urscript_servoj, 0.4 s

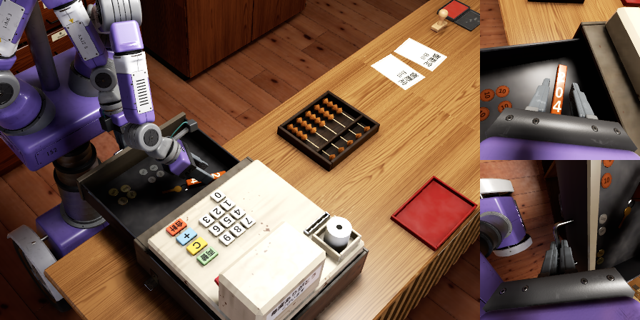R joints -86 46 -41 137 -4 12 141, 291 35 909, 32 -6 -95, 95 4 32, 8. L joints -36 50 -20 106 114 -49 143, 505 133 920, 34 56 -75, 91 -40 11, 40. Torso joints 219. Camera 1286 -507 2152, -46 46 -76, 68 74 3
servoj([-1.4978, 0.8049, -0.7167, 2.3970, -0.0633, 0.2059, 2.4656]) # right
rq_move(234) # right
servoj([-0.6297, 0.8792, -0.3434, 1.8458, 1.9861, -0.8591, 2.5035]) # left
rq_move(147) # left
set_torso([0.219])

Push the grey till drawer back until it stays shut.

servoj([-1.4104, 0.8088, -0.6943, 2.3389, -0.1016, 0.2275, 2.4543]) # right
rq_move(255) # right
servoj([-0.6224, 0.6597, -0.3434, 1.8917, 1.9777, -0.9097, 2.2924]) # left
rq_move(93) # left
